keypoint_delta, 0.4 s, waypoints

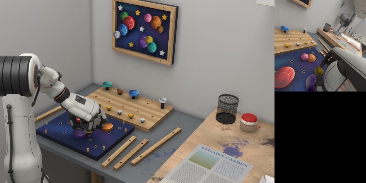R -165 834 1273, 6 99 15, 100 -5 -6, 16, tips 24 40 155, 24 91 157, 9 64 89, -14 61 79, -32 60 72. Base. Camera 886, 2 46 89, 100 -3 0

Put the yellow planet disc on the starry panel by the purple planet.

R500506500516500499486502500t500505498i501495498m500500500r500500500l501499500 B500500500
